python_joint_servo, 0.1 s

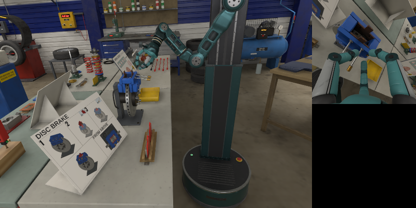R joints 91 24 114 44 -109 81, 151 -498 348, 5 -64 -77, -95 -28 16, 29, tips 0 -23 153, 20 11 153, -20 11 153. Torso joints 788. Base. Camera 1235 -139 656, -86 -22 -45, -22 97 -6
arm.servo_j([1.593, 0.419, 1.996, 0.767, -1.902, 1.414])
arm.gripper.move(0.029)
arm.move_thumb(0.000, -0.023, 0.153)
arm.move_index(0.020, 0.011, 0.153)
arm.move_middle(-0.020, 0.011, 0.153)
torso.move(0.788)
base.move(0.000, 0.000, 0.000)

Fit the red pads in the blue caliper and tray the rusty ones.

arm.servo_j([1.540, 0.623, 1.732, 0.715, -1.876, 1.698])
arm.move_thumb(0.000, -0.023, 0.152)
arm.move_middle(-0.019, 0.011, 0.153)
